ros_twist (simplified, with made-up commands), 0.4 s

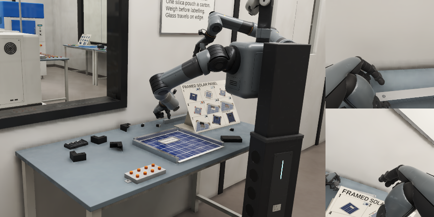R 502 59 426, 0 0 -100, 100 0 0, 96, tips 17 -13 122, 29 106 123, 6 107 125, -18 107 121. L 658 197 46, 21 -53 -82, -83 -54 13, 21, tips 17 -21 123, 26 -72 125, 6 -44 75, -13 -41 67. Base. Camera -1238 1071 620, 88 -40 -24, -40 -91 4

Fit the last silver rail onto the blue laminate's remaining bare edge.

right_twist: {linear: {x: 0.000, y: 0.000, z: 0.000}, angular: {x: 0.00, y: 0.00, z: 0.00}}
right_gripper: {position: 0.096}
right_thumb: {thumb_x: 0.000, thumb_y: 0.000, thumb_z: 0.000}
right_index: {index_x: 0.000, index_y: 0.000, index_z: 0.000}
right_middle: {middle_x: 0.000, middle_y: 0.000, middle_z: 0.000}
right_ring: {ring_x: 0.000, ring_y: 0.000, ring_z: 0.000}
left_twist: {linear: {x: -0.003, y: -0.001, z: -0.049}, angular: {x: 0.00, y: 0.00, z: 0.00}}
left_gripper: {position: 0.012}
left_thumb: {thumb_x: 0.000, thumb_y: -0.006, thumb_z: 0.000}
left_index: {index_x: -0.001, index_y: 0.015, index_z: 0.000}
left_middle: {middle_x: 0.000, middle_y: 0.000, middle_z: 0.000}
left_ring: {ring_x: 0.000, ring_y: 0.000, ring_z: 0.000}
cmd_vel: {linear: {x: 0.000, y: 0.000}, angular: {z: 0.000}}
